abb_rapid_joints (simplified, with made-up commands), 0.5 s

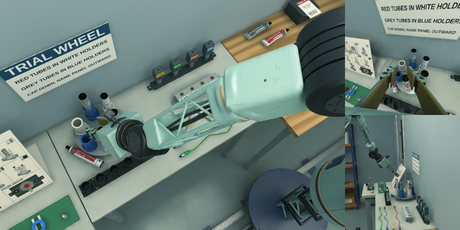R joints -56 47 101 71 -23 -29, 690 754 1147, 63 28 -72, 21 -96 -20, 39. Torso joints 333. Base. Camera 263 751 2099, 31 -24 -92, -53 -85 4
MoveAbsJ [-55.8,47.5,100.8,71.2,-22.6,-29.3], v10, fine, tool0;
g_MoveTo 38.7;
Set_torso [332.6];
Set_base [0.0,0.0,0.0];

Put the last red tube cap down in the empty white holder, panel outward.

MoveAbsJ [-55.7,51.8,87.3,108.9,-21.4,-15.0], v400, fine, tool0;
g_MoveTo 35.7;
